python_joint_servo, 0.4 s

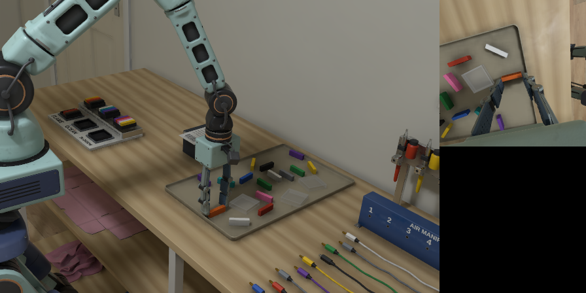R joints 12 44 -5 111 9 25 -120, 468 -131 797, 0 0 -100, -100 -10 0, 49. Torso joints 368. Base. Camera -224 -1047 1533, 54 71 -45, 81 -58 6
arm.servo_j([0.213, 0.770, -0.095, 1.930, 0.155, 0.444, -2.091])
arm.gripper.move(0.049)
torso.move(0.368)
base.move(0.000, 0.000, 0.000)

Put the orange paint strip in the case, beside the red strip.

arm.servo_j([0.196, 0.691, -0.105, 1.947, 0.140, 0.505, -2.070])
arm.gripper.move(0.044)
